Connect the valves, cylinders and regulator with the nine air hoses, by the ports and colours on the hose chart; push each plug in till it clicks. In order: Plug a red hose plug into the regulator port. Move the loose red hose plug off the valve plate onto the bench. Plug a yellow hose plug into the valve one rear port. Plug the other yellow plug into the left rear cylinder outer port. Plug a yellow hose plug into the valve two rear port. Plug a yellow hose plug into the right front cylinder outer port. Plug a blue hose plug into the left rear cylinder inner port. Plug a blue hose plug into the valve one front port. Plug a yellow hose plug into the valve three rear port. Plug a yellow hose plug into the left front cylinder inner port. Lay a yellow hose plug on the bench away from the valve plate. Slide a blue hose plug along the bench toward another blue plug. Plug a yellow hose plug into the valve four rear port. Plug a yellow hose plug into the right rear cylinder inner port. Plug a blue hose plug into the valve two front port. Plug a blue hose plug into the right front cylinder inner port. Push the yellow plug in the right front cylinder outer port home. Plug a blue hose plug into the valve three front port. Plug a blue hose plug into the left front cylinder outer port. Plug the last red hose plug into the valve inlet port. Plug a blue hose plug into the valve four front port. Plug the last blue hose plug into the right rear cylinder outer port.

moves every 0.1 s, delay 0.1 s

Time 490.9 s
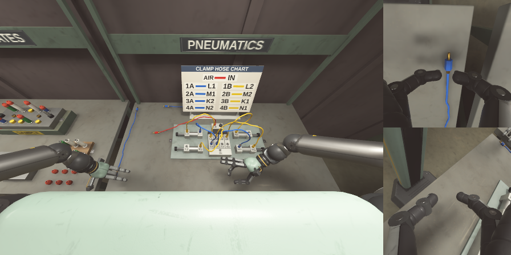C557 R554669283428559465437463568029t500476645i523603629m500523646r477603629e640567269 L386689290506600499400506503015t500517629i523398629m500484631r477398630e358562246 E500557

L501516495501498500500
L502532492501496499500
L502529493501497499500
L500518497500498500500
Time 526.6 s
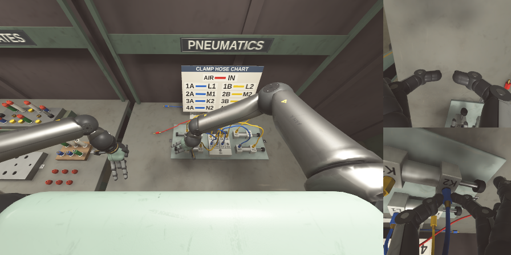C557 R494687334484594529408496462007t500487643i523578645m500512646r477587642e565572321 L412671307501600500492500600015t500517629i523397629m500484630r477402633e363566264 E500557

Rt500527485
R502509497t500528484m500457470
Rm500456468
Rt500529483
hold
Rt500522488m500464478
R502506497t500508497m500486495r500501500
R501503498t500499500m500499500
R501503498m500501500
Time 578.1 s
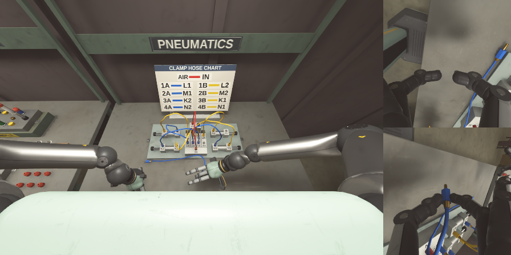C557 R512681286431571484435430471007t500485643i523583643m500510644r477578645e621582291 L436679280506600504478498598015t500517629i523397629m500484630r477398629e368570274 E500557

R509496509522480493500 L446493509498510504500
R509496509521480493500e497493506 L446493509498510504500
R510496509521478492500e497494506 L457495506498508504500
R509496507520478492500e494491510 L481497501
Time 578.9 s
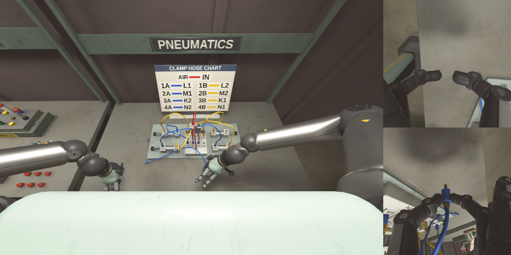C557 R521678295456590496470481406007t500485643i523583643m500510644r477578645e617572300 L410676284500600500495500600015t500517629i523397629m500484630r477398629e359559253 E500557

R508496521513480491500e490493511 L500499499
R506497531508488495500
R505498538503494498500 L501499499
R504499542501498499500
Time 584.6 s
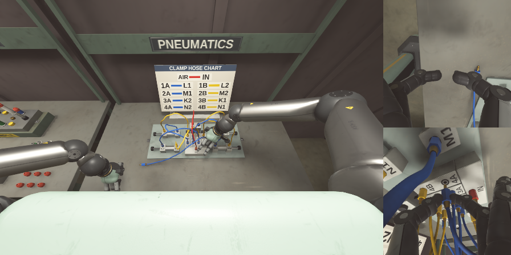C557 R524680339468594510467499406007t500485643i523583643m500511644r477578645e605569310 L410676284500600500495500600015t500517629i523397629m500484630r477398629e359559254 E500557

hold
Rt500528484m500460471
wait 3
R499503500498500501500
R498506501496500502500
R498506501497500502500
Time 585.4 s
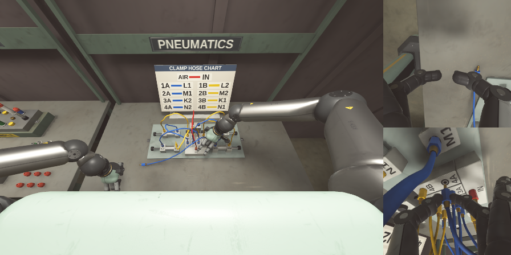C557 R523681340468594509467498406007t500485643i523583643m500511644r477578645e604569310 L410676284500600500495500600015t500517629i523397629m500484630r477398629e359559254 E500557

R500503501
R501503499
R501504498
R501505499
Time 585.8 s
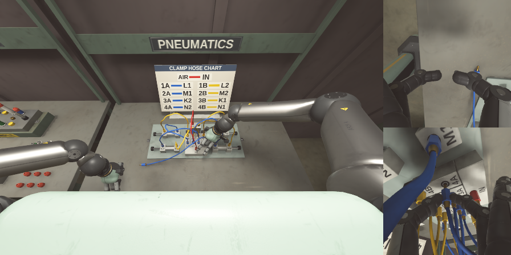C557 R523683340466594506467494406007t500485643i523583643m500511644r477578645e603571310 L410676284500600500495500600015t500517629i523397629m500484630r477398629e359559254 E500557

R500505499
hold
R501502499
hold
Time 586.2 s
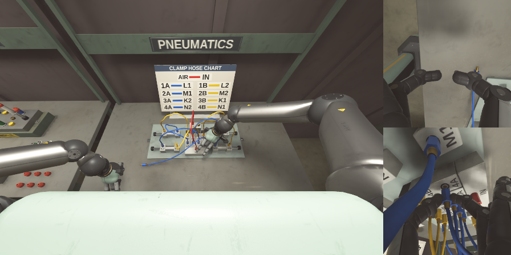C557 R522684340466594507467495406007t500485643i523583643m500511644r477578645e603572310 L410676284500600500495500600015t500517629i523397629m500484630r477398629e359559254 E500557

hold
R502505498
R502508498
R502510498
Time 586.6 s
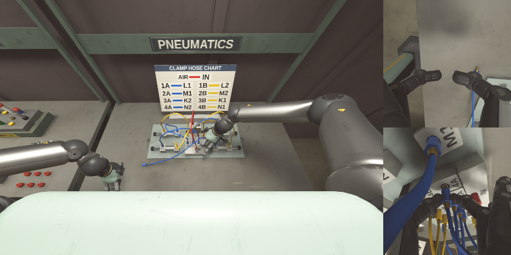C557 R523685340466594507467495406007t500485643i523583643m500511644r477578645e603572310 L410676284500600500495500600015t500517629i523397629m500484630r477398629e359559254 E500557

R502510498
R503512497
R504514497
hold
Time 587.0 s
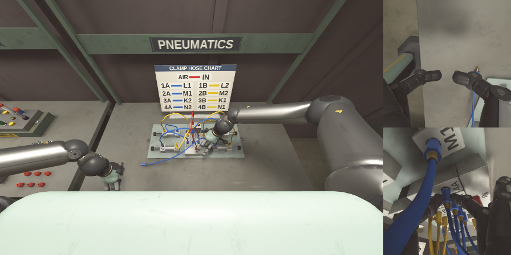C557 R523687341466594507467495406007t500486643i523583643m500511644r477578645e602574310 L410676284500600500495500600015t500517629i523397629m500484630r477398629e359559255 E500557

hold
hold
hold
R502506497t500522489i500504497m500468481
R502504498t500508497i500502499m500488495e495500503
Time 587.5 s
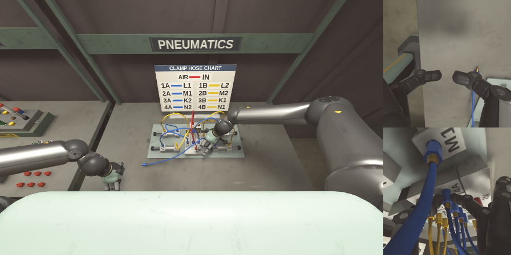C557 R523688341465594507467495406007t500486643i523583643m500511644r477578645e602574310 L410676284500600500495500600015t500517629i523397629m500484630r477398629e359559255 E500557

R502504498t500499500i500501500m500499500
Rm500499500
Rt500499500m500499500
R501500498m500500499
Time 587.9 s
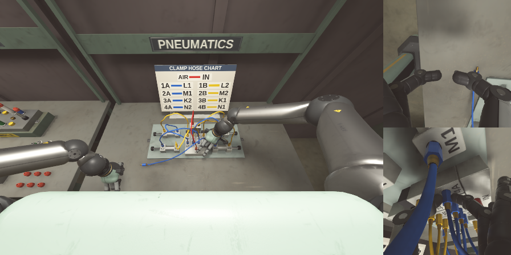C557 R523688340466594506467494406011t500484643i523584643m500513645r477578645e602573310 L410676284500600500495500600015t500517629i523397629m500484630r477398629e359559254 E500557

R502495497t500496500i500503498m500504500r500505498
R503490497t500493501i500508495m500508501r500511494
R505486497t500491502i500513491m500508502r500516491
R508486495i500513491r500516490
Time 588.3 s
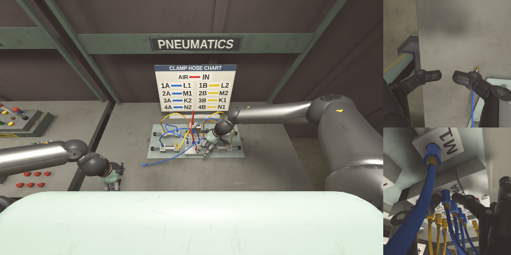C557 R523686339466594506467494406018t500481643i523587642m500516645r477582643e603572310 L410676284500600500495500600015t500517629i523397629m500484630r477398629e359559253 E500557

R508488485t500497501i500509493m500503501r500513491
R507491474r500509493
R504495464i500505496
R502498458m500501500e512501491
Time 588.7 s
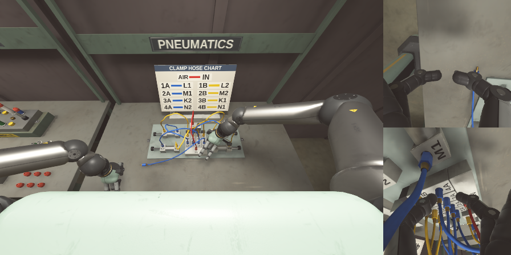C557 R526681333466594506467495406029t500475645i523599632m500522646r477599632e609570307 L410676284500600500495500600015t500517629i523397629m500484630r477398629e359559253 E500557

R500500454e510502492
R499500455i500502498r500501499
R499500471
R500500489i500502498
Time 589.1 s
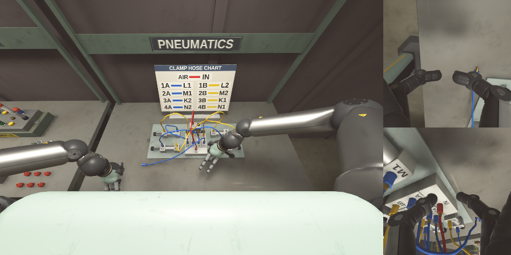C557 R526681315466594507467495406030t500475645i523601631m500523646r477602630e614571303 L410676284500600500495500600015t500517629i523397629m500484630r477398629e359559254 E500557

Ri500503497
R501500500
hold
hold
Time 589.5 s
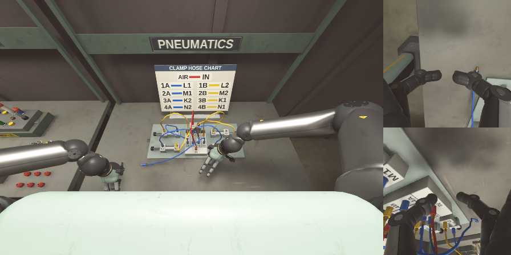C557 R526681312466594506467494406030t500475645i523601631m500523646r477602629e614571302 L410676284500600500495500600015t500517629i523397629m500484630r477398629e359559254 E500557

hold
R501497491494512503500 L511508512499500500500
R500494483487524505500 L521516527498501500500
R501494481484528506500 L526518534497501500500
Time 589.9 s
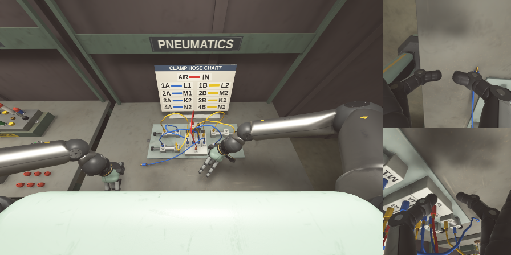C557 R526680312465594506460491409030t500475645i523601631m500523646r477602629e616572302 L412677286500600499494501600015t500517629i523397629m500484630r477398629e360560258 E500557

R501494482484527506500 L526517534497500500500e526513551
R501494479483528506500 L527518533498500500500
R500493479484527505500 L524516529498501500500
R499493479483527504500 L515510517
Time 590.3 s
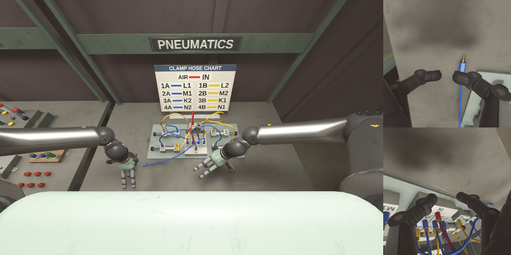C557 R526678303458591499429467438030t500475645i523601631m500523646r477602629e621574294 L423686300500600495495505600015t500517629i523397629m500484630r477398629e370567279 E500557

R499493480482527504500e509501489
R498493481481526504500e509500490
R495492482481525503500e508502491
R493491484480526502500e504503494
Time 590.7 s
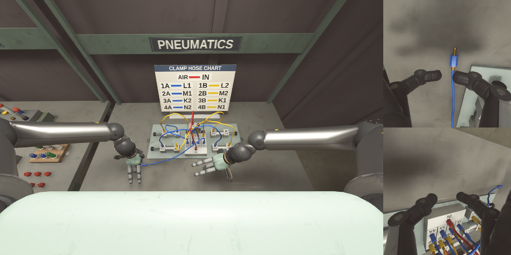C557 R525675294452587493415451481030t500475645i523601631m500523646r477602629e626575289 L426688305501600493496507600015t500517629i523397629m500484630r477398629e375569285 E500557

R491490486480526502500e502502496
R490489488480525502500
R489489488479525501500
R488489487478525501500
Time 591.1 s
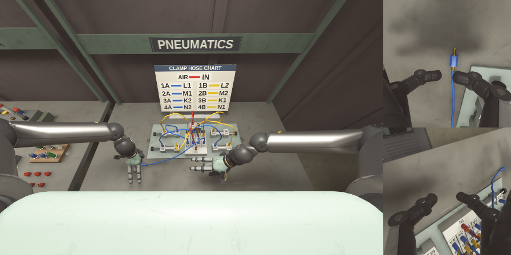C557 R521671289446583487418451529030t500475645i523601631m500523646r477602629e627576287 L426688305501600494496506600015t500517629i523397629m500484630r477398629e375569285 E500557

R488489488478524501500
R488489488477524500500
R488489488477523499500
R488489487476523499500e498502502
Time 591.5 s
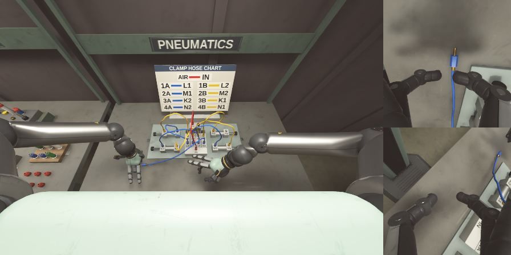C557 R516666284440578482437468571030t500475645i523601631m500523646r477602629e627578286 L426688305501600494496506600015t500517629i523397629m500484630r477398629e375569285 E500557

R488489488476522498500
R488488488476521498500
R488489488476521498500
R489489488475521497500
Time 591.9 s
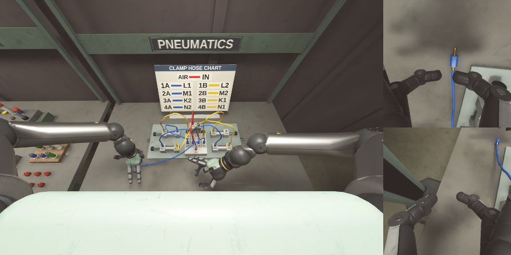C557 R511661278435572475465500594030t500475645i523601631m500523646r477602629e626580286 L426688305501600494496506600015t500517629i523397629m500484630r477398629e375569285 E500557

R489490489477519497500
R493493492486512498500
R498497497495504499500
hold
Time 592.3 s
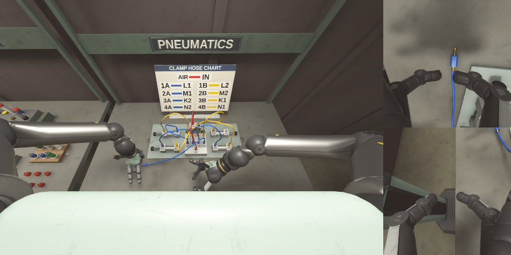C557 R506657274431567471491531595030t500475645i523601631m500523646r477602629e626582285 L426688305501600494496506600015t500517629i523397629m500484630r477398629e375569285 E500557

hold
L493518503500498500500
L487535506
L489531504500498500500
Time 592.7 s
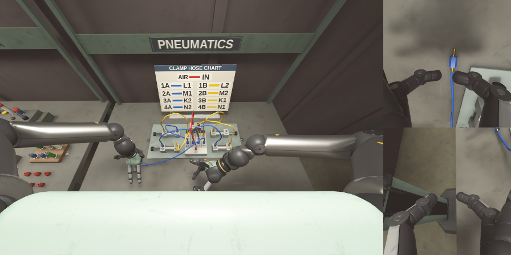C557 R506657275431567471491532594030t500475645i523601631m500523646r477602629e626582285 L425691306501600494495506600015t500517629i523397629m500484630r477398629e375570285 E500557

L494519502
L499513500
L501512499e507505506
L500507499e506504505
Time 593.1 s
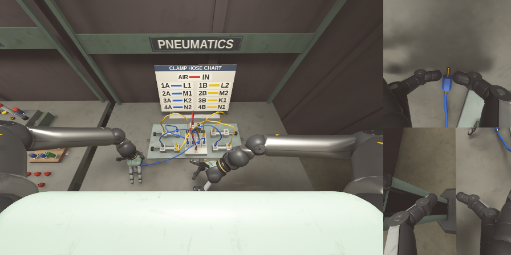C557 R506657274431567471491532594030t500475645i523601631m500523646r477602629e626582285 L422702308501600493493507600015t500517629i523397629m500484630r477398629e378576286 E500557

hold
hold
L500500498t500501501
Rr500495504
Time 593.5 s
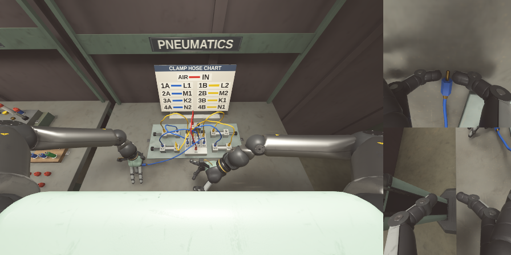C557 R506657274431567471491532594030t500475645i523601631m500523646r477602629e626582285 L422704308501600494493506600015t500517628i523397629m500484630r477398629e378576287 E500557

Rr500485511
Rr500482513
Rr500482511 L500500499
Rr500481510 Lt500501501
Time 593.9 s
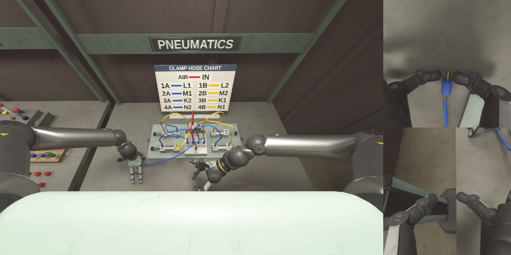C557 R506657274431567471491532594030t500475645i523601631m500523646r477588640e626582285 L422704308501600494493506600015t500517628i523397629m500484630r477398629e378576287 E500557

Rr500481508
Rr500484506
Rr500488503
Rr500491502 Lt500501502
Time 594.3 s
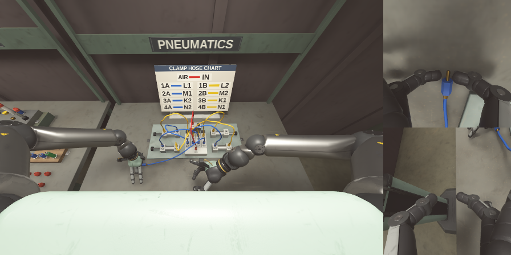C557 R506657274431567471491532594030t500475645i523601631m500523646r477567649e626582285 L422704308501600494493506600015t500517628i523397629m500484630r477398629e378576287 E500557

Rr500492501
Rr500493500
Rr500493500
Rr500494500
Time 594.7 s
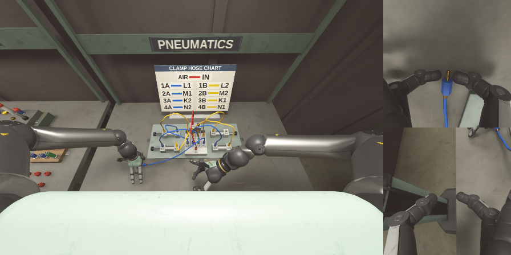C557 R506657274431567471491531594030t500475645i523601631m500523646r477557650e626582285 L422704308501600494493506600015t500517629i523397629m500484630r477398629e378576287 E500557

Rr500493499
Rr500493499
R500500498r500494499
R499500498r500493499
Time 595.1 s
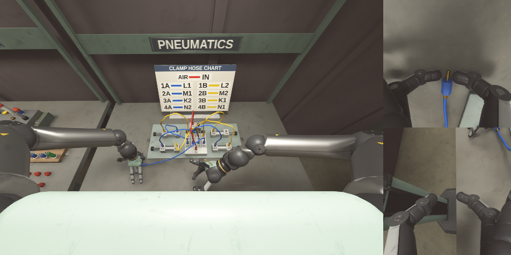C557 R506657274431567471491531594030t500475645i523601631m500523646r477548650e626582285 L422704308501600494493506600015t500517629i523397629m500484630r477398629e378576287 E500557

Rr500493498
Rr500494498 Lt500502501
Rr500495498
Rr500497499
Lt500497500m500503500
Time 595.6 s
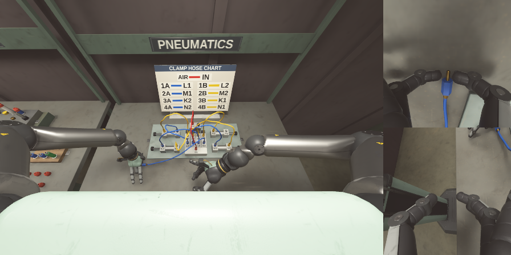C557 R506657274431567471491532594030t500475645i523601631m500523646r477539647e625582285 L422704308501600494493506600015t500517629i523397629m500484630r477398629e378576287 E500557

Lt500496500m500505500
Lt500496500
Lt500496500m500505500
Lm500505500
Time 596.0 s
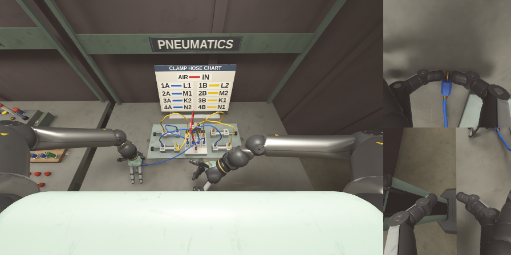C557 R506657274431567471491532594030t500475645i523601631m500523646r477538647e625582285 L422704308501600494493506600007t500514628i523397629m500489630r477398629e378576287 E500557

Lt500497500m500505500
Lt500497500m500505500
Lt500498498i500501501m500505496r500501501
Lt500491494i500505505m500516488r500505504
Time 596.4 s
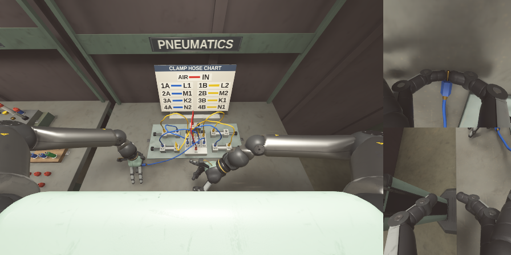C557 R506657274431567471491531594030t500475645i523601631m500523646r477538647e625582285 L422704308501600494493506600002t500512629i523397629m500492631r477398629e378576287 E500557

Lt500485488i500506505m500525478r500506505
L501495498t500483488i500506505m500525479r500506505
L503486496500500499500t500482488i500506505m500526479r500506505
L509481491501499497500t500484489i500506505m500525480r500506505
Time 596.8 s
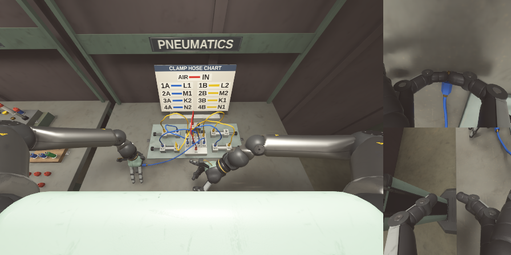C557 R506657274431567471491532594030t500475645i523601631m500523646r477538647e626582285 L422703307501600493493507600000t500510627i523403634m500494629r477404634e378576287 E500557

L517481483503497494500t500486491i500507505m500523483r500507505
L524484475503496492500t500488493i500504503m500520486
L528487470503495491500t500490494i500501500m500517489r500501501
R490500499 L530490470504495490500t500492495m500513491r500501500
